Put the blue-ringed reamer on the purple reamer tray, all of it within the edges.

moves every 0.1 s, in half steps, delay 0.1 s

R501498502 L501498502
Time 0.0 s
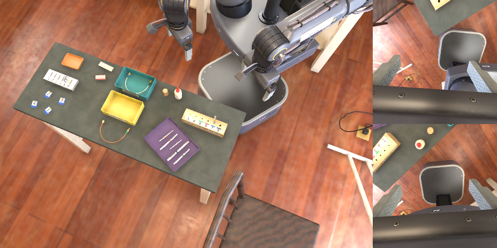C570 R490738404500600500449500586110e504675481 L552732362500600500448500586110e619669404

R503504497499502498500
R504512490500506494500
R507524475501512487500
R510536461502516480500
R515544451503520475500
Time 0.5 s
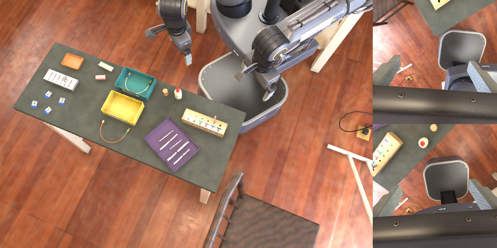C570 R491742400507600501454503589110e502677478 L552732362500600500448500586110e619669403

R517548446504522472490
R521550444503524471500
R521552444501524471486
R520552442501524471500
R518550443501522471486
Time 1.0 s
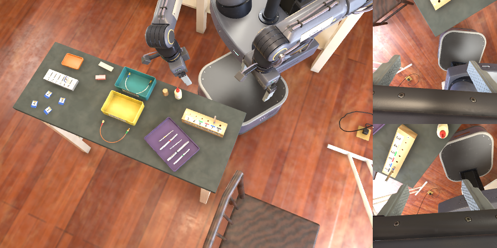C570 R495756384532595499475509596086e496690462 L552732362500600500448500586110e619669404

R521548446501524471500
R522546448501524471485
R523544450501524471500
R525544451503524471485
R528540456501524471500
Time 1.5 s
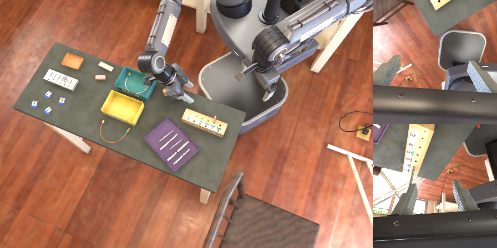C570 R501768370555583492499510600050e492707450 L552732362500600500448500586110e619669404

R528538458501524471497
R528534463501524471500
R531534466503524471500
R531528475502522473500
R527520482502518478500
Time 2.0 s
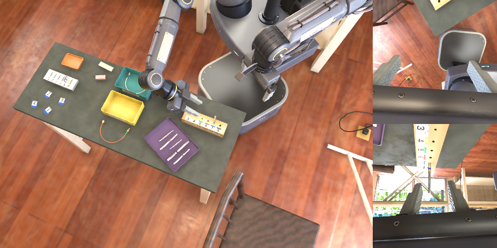C570 R508778359572567480523504597041e489722444 L552732362500600500448500586110e619669404

R523512488501514482500
R517508493501510487500
R510504498500506494500
R503500501499504498500
R501498502
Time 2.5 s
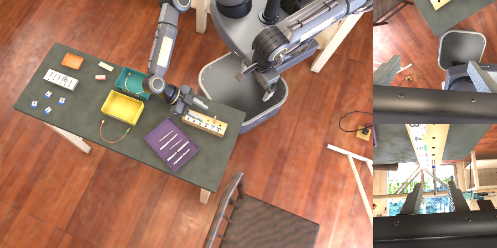C570 R513781356577558474532500595041e487726445 L552732362500600500448500586110e619669404

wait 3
R502498504
R502498506
hold
hold
R503498501
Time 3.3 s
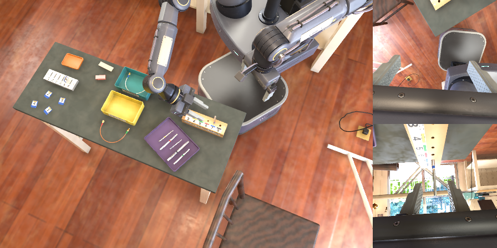C570 R513781356577558473533500594041e486725445 L552732362500600500448500586110e619669404

R512506497
R523518493499498498500
R535526490
R539528489
R536522492
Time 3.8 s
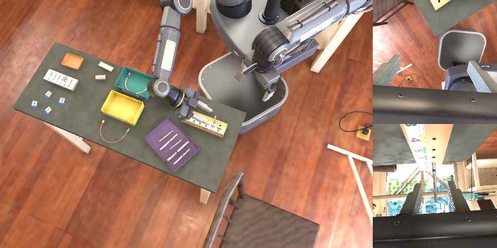C570 R518786354578557474532500595041e488728443 L552732362500600500448500586110e619669404

R524514495
R511506500
R503502501
hold
R501498502500500500460
hold
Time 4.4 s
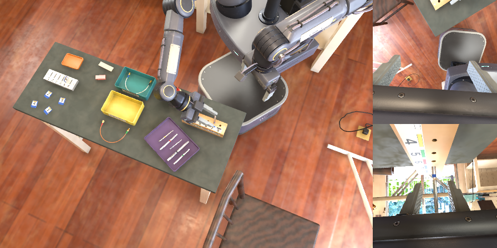C570 R522789352578557474532500595041e489729441 L552732362500600500448500586110e619669404

hold
hold
hold
hold
hold
hold
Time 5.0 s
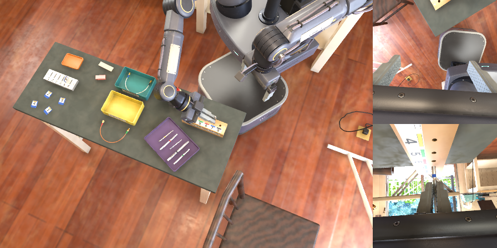C570 R522789352578557474532500595005e490729441 L552732362500600500448500586110e619669404

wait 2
R502484504
R502468504
R501452502
R499444503499500503500
R494450502497496510500
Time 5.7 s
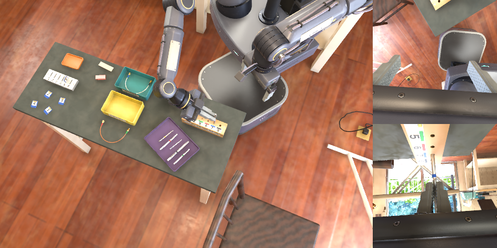C570 R522782352578557474532500595005e490726442 L552732362500600500448500586110e619669404

R488458503496490517500
R480470499495486524500
R471480499493484531500
R465490499492482533500
R461494501493482535500
